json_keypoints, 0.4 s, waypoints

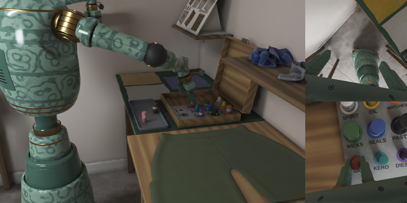R 564 -421 62, 31 -17 -94, -50 -87 0, 18. L 492 269 339, 0 0 -100, 0 -100 0, 110. Base. Camera -556 -1243 630, 66 65 -38, 70 -72 -1
{"right": {"points": [526.9, -399.7, 174.3, 573.0, -404.0, 61.9, 554.0, -437.1, 61.9]}, "left": {"points": [492.2, 269.4, 459.4, 492.2, 204.4, 339.5, 492.1, 334.4, 339.4]}, "base": [0.0, 0.0, 0.000]}

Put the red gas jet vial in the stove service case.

{"right": {"points": [526.1, -400.1, 163.6, 571.9, -405.3, 51.4, 553.9, -436.5, 51.3]}, "base": [0.1, 0.0, 0.000]}
